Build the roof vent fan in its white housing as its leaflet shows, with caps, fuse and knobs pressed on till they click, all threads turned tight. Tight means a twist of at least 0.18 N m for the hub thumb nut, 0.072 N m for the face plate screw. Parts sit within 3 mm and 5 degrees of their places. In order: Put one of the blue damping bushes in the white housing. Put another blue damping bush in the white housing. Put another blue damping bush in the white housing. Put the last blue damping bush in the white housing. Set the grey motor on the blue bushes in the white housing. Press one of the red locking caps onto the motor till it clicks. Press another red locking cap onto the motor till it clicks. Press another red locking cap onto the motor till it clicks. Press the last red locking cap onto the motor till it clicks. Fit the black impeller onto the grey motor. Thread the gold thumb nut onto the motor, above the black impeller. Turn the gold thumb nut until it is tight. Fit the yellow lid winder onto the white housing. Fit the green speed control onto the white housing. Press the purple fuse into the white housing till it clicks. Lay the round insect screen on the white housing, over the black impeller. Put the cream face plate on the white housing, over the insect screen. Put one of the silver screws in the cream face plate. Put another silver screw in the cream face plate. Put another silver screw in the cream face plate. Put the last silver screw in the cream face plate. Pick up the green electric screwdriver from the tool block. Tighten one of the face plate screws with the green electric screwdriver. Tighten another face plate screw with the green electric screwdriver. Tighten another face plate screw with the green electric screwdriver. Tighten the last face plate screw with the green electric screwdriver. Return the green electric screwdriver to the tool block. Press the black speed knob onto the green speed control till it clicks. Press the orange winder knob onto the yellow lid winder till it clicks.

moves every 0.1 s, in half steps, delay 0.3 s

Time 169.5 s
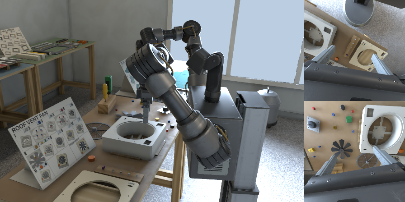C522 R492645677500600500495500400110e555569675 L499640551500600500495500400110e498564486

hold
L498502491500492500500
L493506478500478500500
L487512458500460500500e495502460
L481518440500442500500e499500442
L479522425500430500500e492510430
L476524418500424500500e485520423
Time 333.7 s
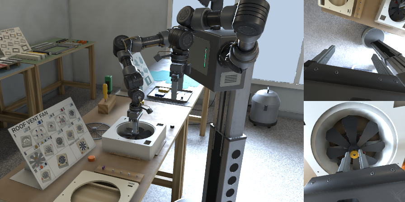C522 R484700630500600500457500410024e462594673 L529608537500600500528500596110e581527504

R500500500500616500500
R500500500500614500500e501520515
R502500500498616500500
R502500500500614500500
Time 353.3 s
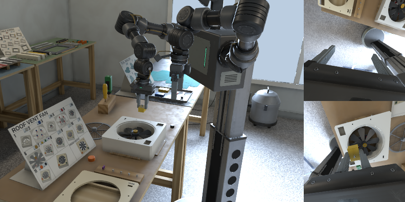C522 R493658614500600500405500532029e469558662 L529608537500600500528500596110e580527504

R500474498
R503498495
R508530485
R516562467
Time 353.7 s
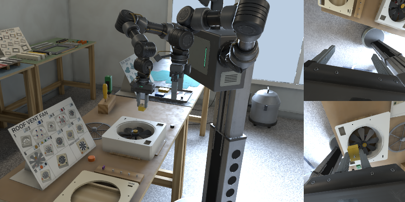C522 R493655614500600500405500532029e469556662 L529608537500600500528500596110e580527504

R525580446
R531588431500498500500
R531588431
R523594446
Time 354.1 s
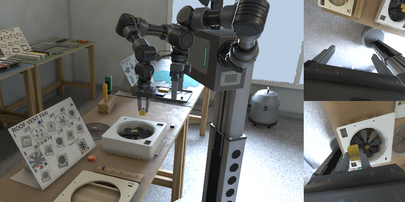C522 R496665608500600500405500532029e471565654 L529608537500600500528500596110e580527504

R514588466500500502500
R506568485
R500546498
R498522501
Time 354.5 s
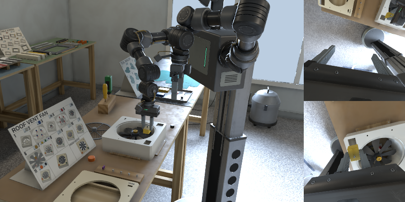C522 R501684596500600501405500532029e478581642 L529608537500600500528500596110e580527504

hold
hold
hold
hold
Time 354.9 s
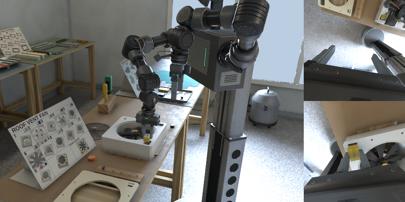C522 R501690596500600500405500532029e479586641 L529608537500600500528500596110e580527504

hold
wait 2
R501498502
hold
hold
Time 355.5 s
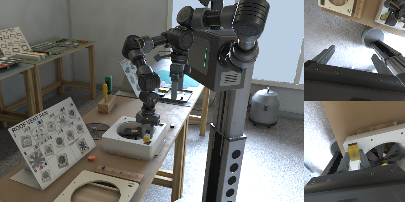C522 R501690596500600500405500532029e479585641 L529608537500600500528500596110e580527504

hold
R500502500
R500506498e496520507
R500510498e496528507
R500512500e499524504
R500512498e501518502
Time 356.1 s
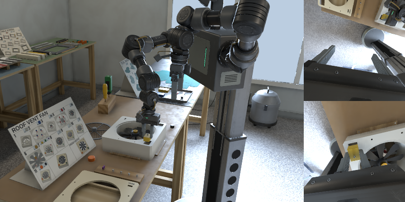C522 R501690596500600500405500532029e479587641 L529608537500600500528500596110e580527504

R500512500
R500512500
R500510500
R502512500
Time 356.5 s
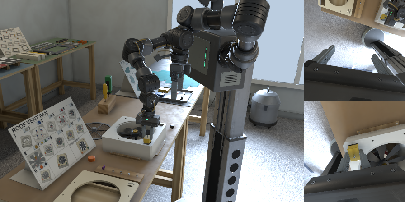C522 R501693596500600501405500532029e479591642 L529608537500600500528500596110e580527504

R500512500
R500512500
R500510500
R500510500e498516508
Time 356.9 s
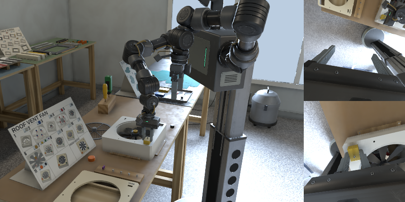C522 R501695596500600501405500532029e479593642 L529608537500600500528500596110e580527504

hold
hold
R500500500
hold
